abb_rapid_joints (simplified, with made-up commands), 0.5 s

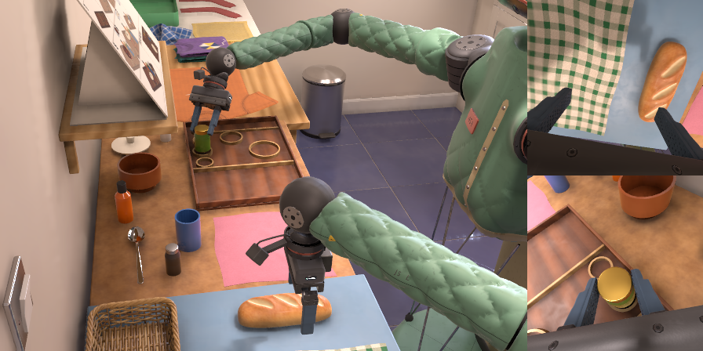R joints 73 68 -76 104 109 -51 -38, 801 -344 87, 32 64 -70, 89 -45 0, 43. L joints 89 71 -80 115 93 -98 44, 667 428 162, 0 0 -100, 0 -100 0, 110. Torso joints 573. Base. Camera 850 1158 915, -13 -83 -55, -99 14 2
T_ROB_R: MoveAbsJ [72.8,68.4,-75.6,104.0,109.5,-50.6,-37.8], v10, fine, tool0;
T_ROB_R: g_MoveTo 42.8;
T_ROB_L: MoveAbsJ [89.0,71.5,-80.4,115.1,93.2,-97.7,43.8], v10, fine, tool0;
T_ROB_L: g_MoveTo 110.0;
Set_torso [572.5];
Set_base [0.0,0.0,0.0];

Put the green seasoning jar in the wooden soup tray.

T_ROB_R: MoveAbsJ [72.5,68.2,-76.2,103.7,109.5,-49.7,-38.4], v20, fine, tool0;
T_ROB_R: g_MoveTo 32.9;
T_ROB_L: MoveAbsJ [89.0,71.5,-80.5,115.1,93.2,-97.6,43.8], v10, fine, tool0;
